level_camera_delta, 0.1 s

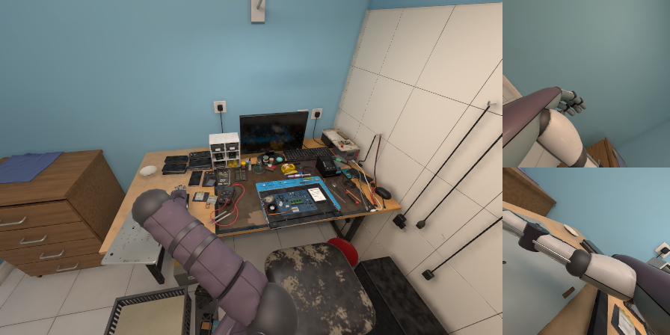R -392 808 702, -11 93 36, -39 -37 84, 82, tips 141 12 41, 21 109 141, 4 110 140, -16 142 126, -36 127 107. L -683 509 -2, -60 -5 80, 80 -5 60, 114, tips 15 24 137, 21 -109 141, 4 -109 140, -13 -110 136, -28 -111 118. Camera 804, 0 61 79, 100 0 0

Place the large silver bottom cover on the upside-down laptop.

R508502466499504499497t500500500i501494502m500500500r500500500l500501498 L500500500500500500500
